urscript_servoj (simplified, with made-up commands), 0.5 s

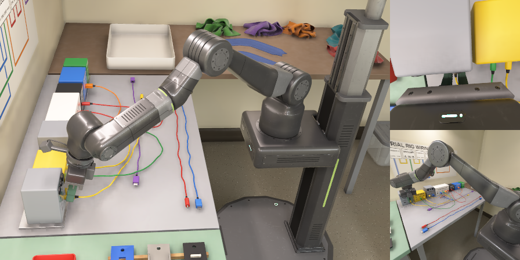R joints -34 68 40 -10 60 38, 747 340 848, 26 -1 -97, 0 -100 1, 11. Torso joints 431. Base. Camera 564 1259 1689, -13 -82 -56, -99 11 6
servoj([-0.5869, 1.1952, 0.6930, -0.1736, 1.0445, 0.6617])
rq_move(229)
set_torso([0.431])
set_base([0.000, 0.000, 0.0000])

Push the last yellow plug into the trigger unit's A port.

servoj([-0.5857, 1.1911, 0.7010, -0.1734, 1.0321, 0.6618])
rq_move(203)
set_base([0.000, 0.000, 0.0001])
